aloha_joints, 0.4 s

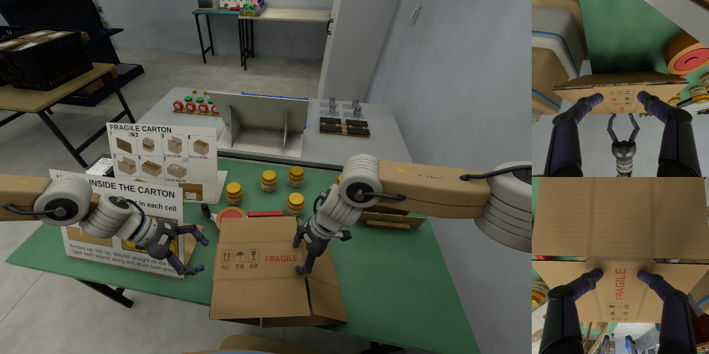R joints 78 8 -102 83 -62 -4 -27, 359 -31 143, -5 25 -97, -99 -17 0, 50, tips 0 -33 146, 0 33 146. L joints 83 63 -123 116 -23 2 -37, 314 219 166, 11 -61 -79, 98 18 1, 50, tips 0 33 146, 0 -33 146. Torso joints 607. Base. Camera 96 15 717, 68 11 -72, 16 -99 0
[1.456, 1.095, -2.152, 2.026, -0.397, 0.040, -0.643, 0.40, 0.000, 0.033, 0.146, 0.000, -0.033, 0.146, 1.367, 0.133, -1.778, 1.444, -1.074, -0.064, -0.463, 0.39, 0.000, -0.033, 0.146, 0.000, 0.033, 0.146, 0.607, 0.000, 0.000, 0.000]

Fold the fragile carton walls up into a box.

[1.504, 1.127, -2.156, 2.041, -0.440, 0.078, -0.636, 0.40, 0.000, 0.033, 0.146, 0.000, -0.033, 0.146, 1.403, 0.221, -1.755, 1.538, -1.100, -0.054, -0.457, 0.40, 0.000, -0.034, 0.146, 0.000, 0.033, 0.146, 0.607, 0.000, 0.000, 0.000]
